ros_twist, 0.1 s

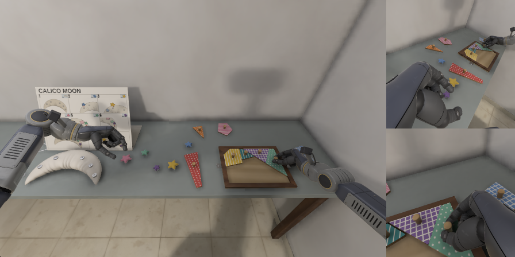R 559 -373 787, 41 56 -72, 82 -57 2, 3, tips 15 34 125, 16 60 126, 7 44 72, -9 41 64, -21 39 58. L 481 262 931, -47 -62 -63, -80 60 0, 17, tips 15 -24 124, 15 -69 125, 6 -44 74, -10 -40 66, -22 -39 59. Base. Head 0 41. Camera 117 0 1360, 75 0 -66, 0 -100 0

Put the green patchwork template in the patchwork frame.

right_twist: {linear: {x: 0.000, y: 0.000, z: 0.000}, angular: {x: 0.00, y: 0.00, z: 0.00}}
right_gripper: {position: 0.008}
right_thumb: {thumb_x: 0.000, thumb_y: -0.016, thumb_z: 0.000}
right_index: {index_x: -0.005, index_y: 0.016, index_z: 0.000}
right_middle: {middle_x: 0.000, middle_y: 0.000, middle_z: 0.000}
right_ring: {ring_x: 0.000, ring_y: 0.000, ring_z: 0.000}
right_little: {little_x: 0.000, little_y: 0.000, little_z: 0.000}
left_twist: {linear: {x: 0.000, y: 0.000, z: 0.000}, angular: {x: 0.00, y: 0.00, z: 0.00}}
left_gripper: {position: 0.017}
left_thumb: {thumb_x: 0.000, thumb_y: 0.000, thumb_z: 0.000}
left_index: {index_x: 0.000, index_y: 0.000, index_z: 0.000}
left_middle: {middle_x: 0.000, middle_y: 0.000, middle_z: 0.000}
left_ring: {ring_x: 0.000, ring_y: 0.000, ring_z: 0.000}
left_little: {little_x: 0.000, little_y: 0.000, little_z: 0.000}
cmd_vel: {linear: {x: 0.000, y: 0.000}, angular: {z: 0.00}}
head: {pan: 0.00, tilt: 0.00}
